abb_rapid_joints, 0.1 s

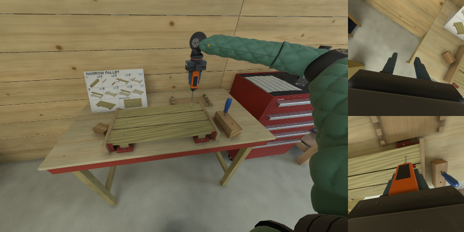R joints 104 46 -95 97 -79 95 49, 807 -241 260, -2 0 -100, 3 -100 0, 42. L joints 83 110 -66 129 -98 77 41, 500 661 302, 51 18 -84, 34 -94 0, 46. Torso joints 602. Base. Head -9 39. Camera 144 -11 552, 76 -12 -63, -16 -99 0
T_ROB_R: MoveAbsJ [104.5,46.0,-94.9,97.0,-79.0,94.8,49.2], vmax, fine, tool0;
T_ROB_R: g_MoveTo 41.8;
T_ROB_L: MoveAbsJ [83.3,110.1,-65.5,129.2,-98.0,77.0,40.8], vmax, fine, tool0;
T_ROB_L: g_MoveTo 45.8;
Set_torso [601.9];
Set_base [0.0,0.0,0.0];
Set_head [-8.9,39.0];

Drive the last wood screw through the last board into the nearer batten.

T_ROB_R: MoveAbsJ [104.2,46.1,-95.0,97.2,-79.2,94.4,49.3], vmax, fine, tool0;
T_ROB_R: g_MoveTo 31.8;
T_ROB_L: MoveAbsJ [83.4,110.2,-65.5,129.3,-97.9,77.0,40.8], vmax, fine, tool0;
Set_base [0.1,0.0,0.0];
